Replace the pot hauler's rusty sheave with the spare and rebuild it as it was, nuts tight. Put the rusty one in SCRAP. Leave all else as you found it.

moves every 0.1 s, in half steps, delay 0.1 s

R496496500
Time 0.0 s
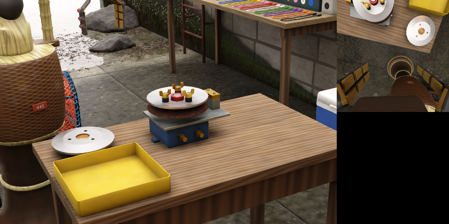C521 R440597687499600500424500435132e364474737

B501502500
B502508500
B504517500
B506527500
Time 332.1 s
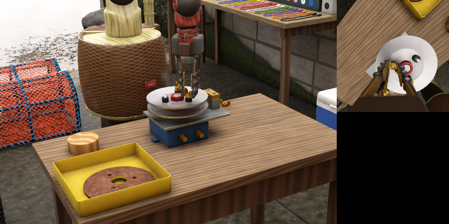C521 R509637642499600500405500530025e477509726

hold
hold
hold
R502494502
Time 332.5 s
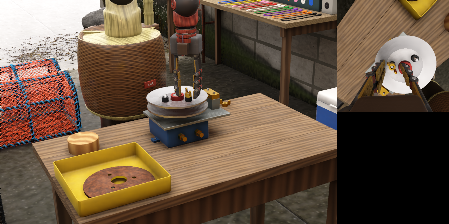C521 R508637642500600500405500532047e477510726

R500480502
R500464504500500500493
R501454506500498500500
R504456515500496500500
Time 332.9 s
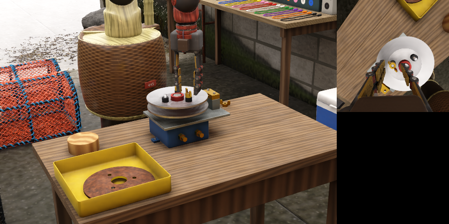C521 R508632642500600500405500532047e476507728

R515466530500488500500
R524478551500480500500
R538490577500468500500
R549494596500458500500
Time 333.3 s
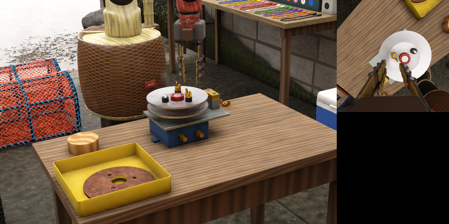C521 R513627651500600500402500518040e478501735

R558496611502452500500
R561496618502450500500
R561498618500448500500
R561498620500448500500
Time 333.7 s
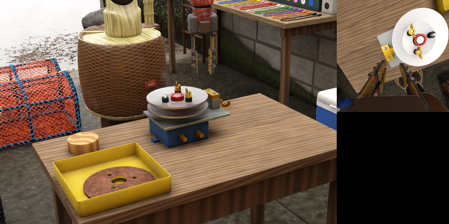C521 R526627675500600499402500481040e482494748

R559498619502448500500
R559498615502448500500
R553510605502452500500
R546522590502456498500
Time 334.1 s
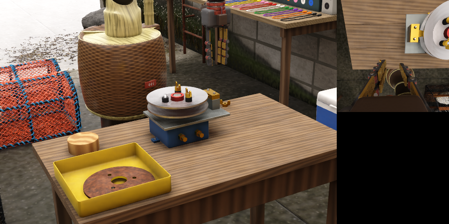C521 R539628699499600499415499447040e486490760

R534542568502462498500
R523562549502468498500
R513588530502472500500
R507602513502476498500
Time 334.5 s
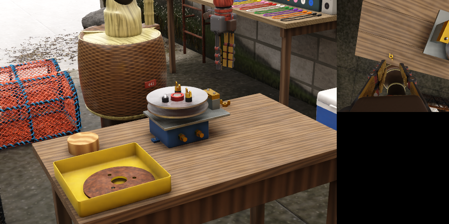C521 R545641710499600499431499428040e493494760

R502602504500482498500
R496588502500486498500
R496562500500490498500
R496538500498494498500
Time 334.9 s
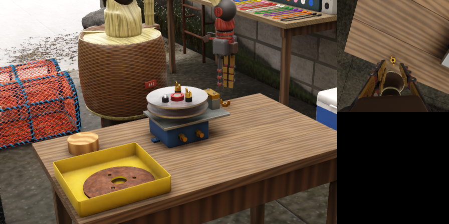C521 R545660711499600501440500420040e501505754

R498516500498496498500
hold
R498498500500500500500
hold
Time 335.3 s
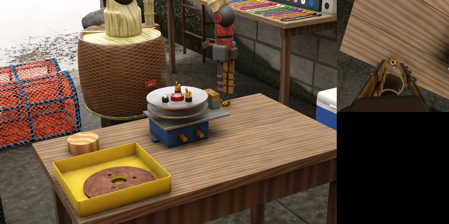C521 R545663711500600500441500419040e502506753

hold
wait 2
R496496500
R494498497
hold
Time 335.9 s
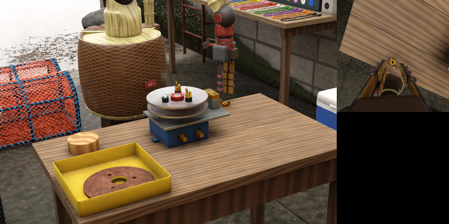C521 R545663711500600500441500419040e502506753

hold
hold
R500508502500502500495
R502522502
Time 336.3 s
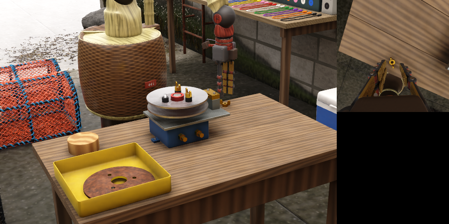C521 R545663710500600500441500420040e502507752

R502536500500502500500
R502540498
R498536500
R498526502
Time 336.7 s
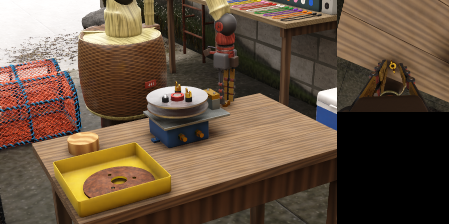C521 R546672711499600500440500420035e506513749

R498512500
hold
hold
R496496502500500500466
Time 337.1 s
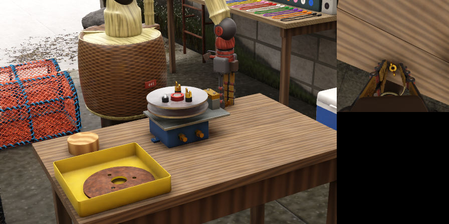C521 R546674710500600500440500420035e506514749

hold
hold
hold
hold
hold
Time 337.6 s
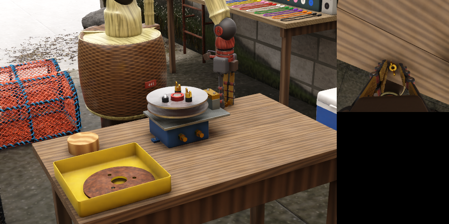C521 R546674711500600500440500420027e506514749

hold
hold
hold
hold
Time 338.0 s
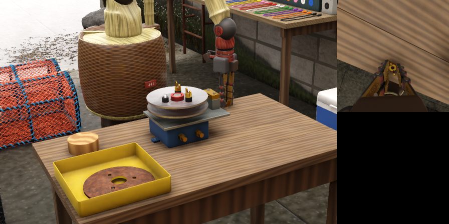C521 R546674711500600500440500420019e506514749

hold
hold
R498480500
R498462500
R498452500
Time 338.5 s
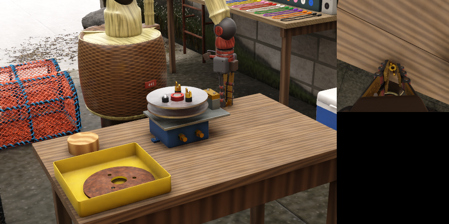C521 R546672711500600500440500420018e505512750

R498458502
R498474500
R498488500
hold
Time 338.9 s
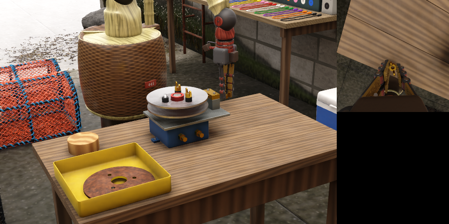C521 R546665711500600500440500420018e503508752

hold
R498482502500498500500
R496462502500492498500
R496434500500486498500
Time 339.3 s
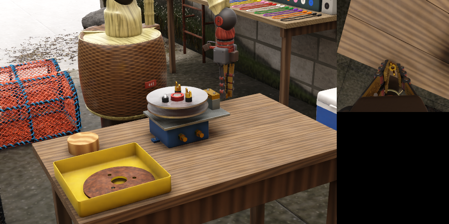C521 R546663711500600500441500419018e501506753

R496412500500480500500
R496392498500474502500
R494382495500468502500
R484390484502462500500
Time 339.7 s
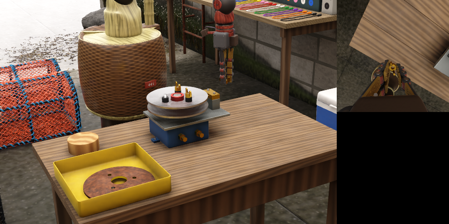C521 R546645710500600499455499411018e493494761

R473406471502456500500
R459430451500446502500
R447450436500436502500
R431470418500428500500
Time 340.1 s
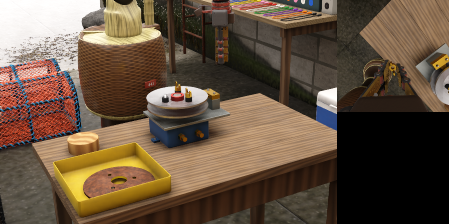C521 R539627703500600500489500401018e484489762

R418484404498422500500
R413494400498416502500
R413496398498414502500
R413498398498414502500
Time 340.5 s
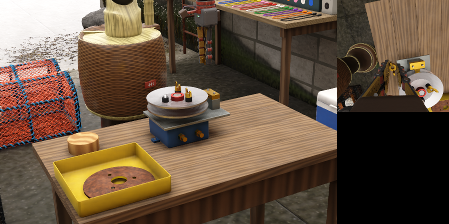C521 R523625683501600501545501411018e478490752

R413496396498416502500
R413496398496416502500
R413498400496416502500
R420498408498422502500
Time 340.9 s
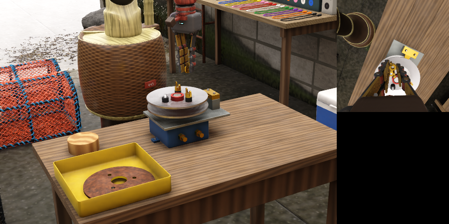C521 R505625661501600501588500453018e471495740

R431498418498432502500
R449504438498446502500
R463512456498460500500
R480524478498474500500
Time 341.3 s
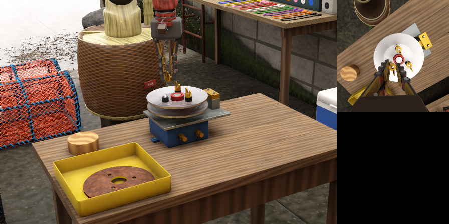C521 R491626645500600501600500496018e467501731

R493532493498486500500
R500532500498494502500
R502524502
R500512502498498500500
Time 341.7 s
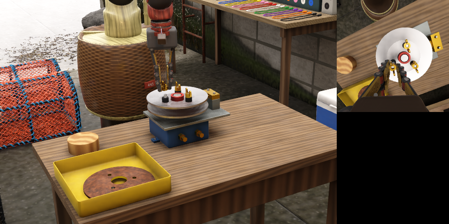C521 R490633643500600501600500506018e467504728

hold
R500496504
hold
hold
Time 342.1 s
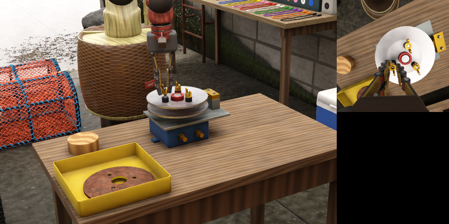C521 R490634643500600500600500507018e467504728

hold
R502496504
R504496504
hold
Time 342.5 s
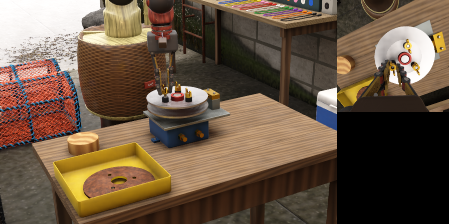C521 R490634643500600500600500507018e468504728

hold
hold
R500500504
R500506504
R500508504
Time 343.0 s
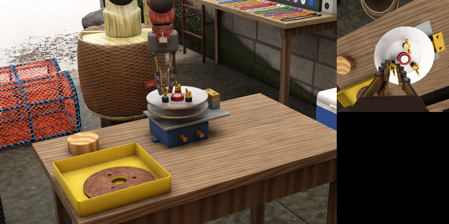C521 R490635643500600500600500507018e468505728

R500506502
R500502502
hold
Re508504485
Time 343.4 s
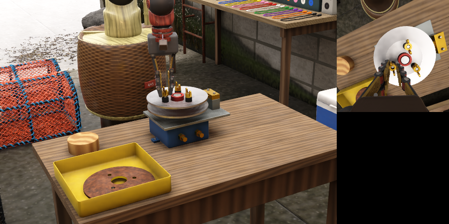C521 R490636643500600500600500507018e468505727

hold
hold
R500500502500548500500
R500500502500594500500
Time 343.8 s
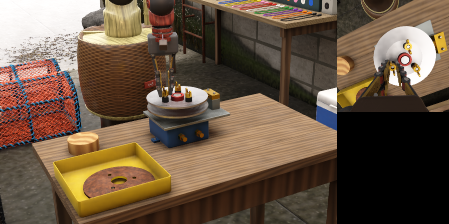C521 R490636643500600500600500504018e468505727

R500500502500614500500
R500500502500616500500
R500500502500618498500
R500500504500618498500
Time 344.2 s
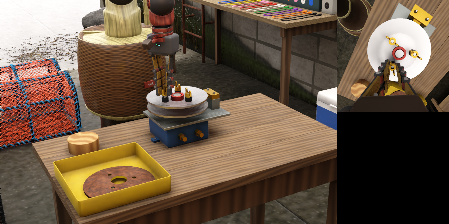C521 R490636643500600500571500430018e468505727

R500500504500618500500
R500500504500618500500
R500500504500618500500
R500500504500618498500
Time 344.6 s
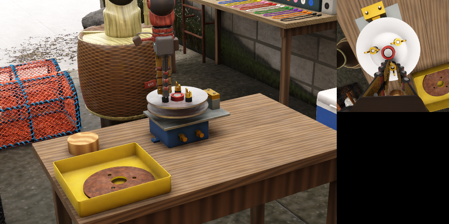C521 R490636643500600500495500400018e468505727

R500500504500618498500
R500500504500618500500
R502500504500616500500
R502500504500616498500
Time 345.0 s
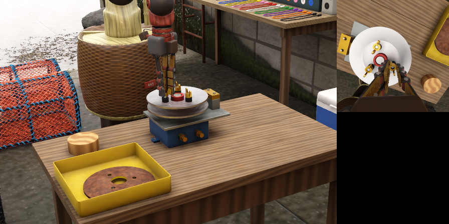C521 R490636643500600500422500438018e468505727

R502498504500618498500
R502498504500618498500
R502498504500618498500
R502498504500616498500
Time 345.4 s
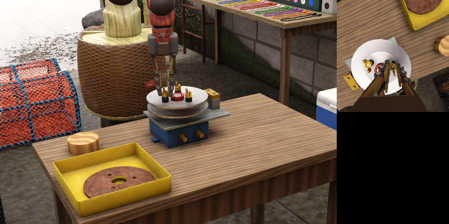C521 R490636643500600500401500517018e468505727

R502498504500616498500
R502498502500618498500
R502498502500618498500
R502498502498616498500
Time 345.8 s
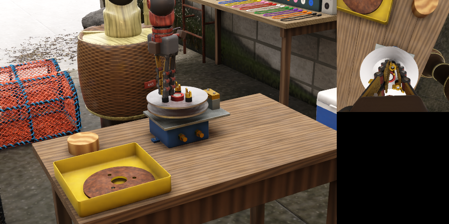C521 R490636643500600501447499585018e468506727

R502498502498616498500
R502498502500618498500
R502498502500618500500
R502498502500616500532
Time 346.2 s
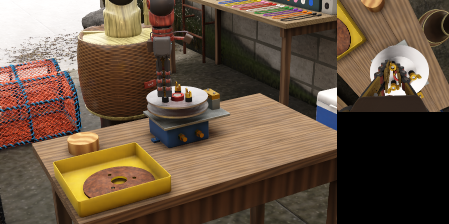C521 R490636643500600501528499596018e468506727

R502498502500616500500
R502496502498610498500
R500496502498570500500
R500496504500520500500
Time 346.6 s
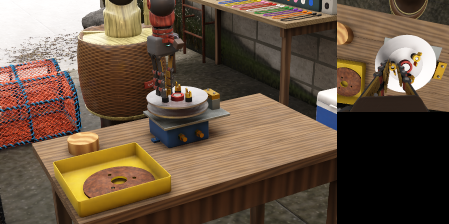C521 R490636643500600500588500548027e468505727

R500496504500458500500
R500496504500410500500
R500496504500388500500
R500496504500384500500
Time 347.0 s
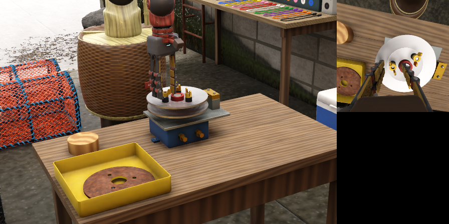C521 R490636643500600500564500577051e468505727

R500496502500384500500
R500496502500384500500
R500498504498384500500
R500496504498384500500
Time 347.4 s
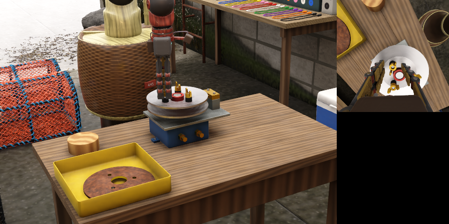C521 R490636643500600501485499599051e468506727

R498496504500384502500
R498496502500384502500
R500498502500386500500
R500496502500386500500
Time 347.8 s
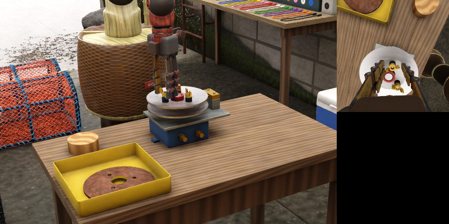C521 R490636643500600500416500554051e468506727

R500496504500384500500
R502496504498384500500
R502496502498384500500
R500496502500384502500
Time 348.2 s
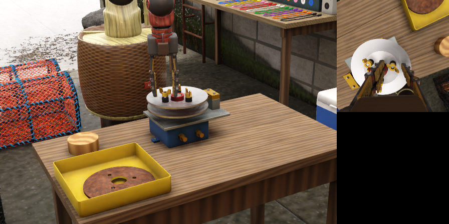C521 R490636643500600500403500474051e468505728

R500496502500384502500
R500498502500384500500
R500496504498386500500
R500496504498386500500
